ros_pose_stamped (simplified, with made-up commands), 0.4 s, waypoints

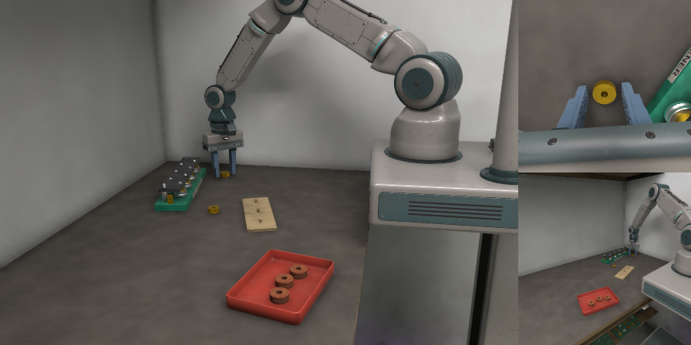R 592 -211 817, 0 0 -100, 77 64 -1, 40. Base. Camera 169 1090 1252, 23 -92 -31, -97 -23 -3
pose: {position: {x: 0.5918, y: -0.2110, z: 0.8169}, orientation: {x: -0.424, y: -0.906, z: 0.003, w: 0.001}}
gripper: {position: 0.0399}
base: {forward: 0.0000, left: 0.0000, turn_left: 0.000}

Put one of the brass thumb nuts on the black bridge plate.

pose: {position: {x: 0.5919, y: -0.2110, z: 0.8268}, orientation: {x: -0.416, y: -0.909, z: 0.003, w: 0.001}}
gripper: {position: 0.0000}
